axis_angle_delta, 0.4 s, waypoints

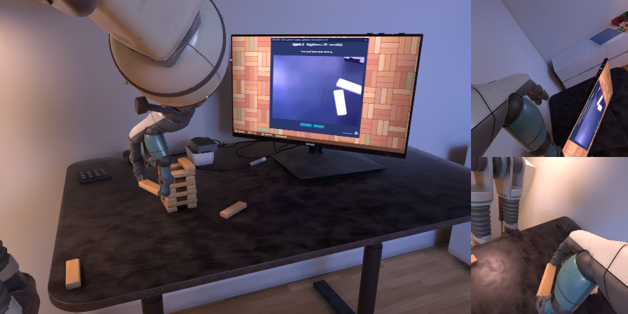R 359 -197 122, -2 -2 -100, -22 98 -1, 45, tips 21 15 153, 22 105 155, 9 54 80. L 815 33 599, -1 0 -100, -100 0 1, 119, tips 21 14 152, 30 -130 154, 6 -130 154. Camera 141 -918 424, 47 82 -32, 86 -50 -1

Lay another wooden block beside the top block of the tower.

right position: 5.4 8.7 1.8; rotation: 0.02 -0.04 -1.00 15.6; gripper: 3.0; thumb: 0.0 0.9 -0.1; index: 0.1 -1.0 0.0; middle: 0.0 0.1 -0.2
left position: -0.1 0.0 0.0; rotation: -0.65 -0.74 -0.18 0.1; thumb: 0.0 0.0 0.0; index: 0.0 0.0 0.0; middle: 0.0 0.0 0.0
